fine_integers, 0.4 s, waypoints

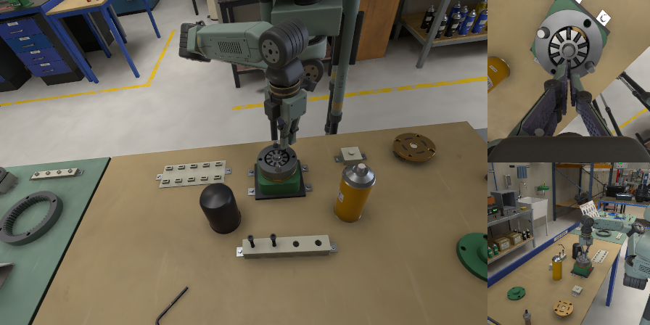R 573 -18 146, 0 0 -100, -68 -73 0, 3. Base. Camera 1030 45 600, -61 -26 -75, -22 96 -15
57298,-1829,14640,29224,-11471,-51,283,0,0,0

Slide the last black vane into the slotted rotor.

57304,-1820,14316,29234,-11497,-46,0,-2,-22,0
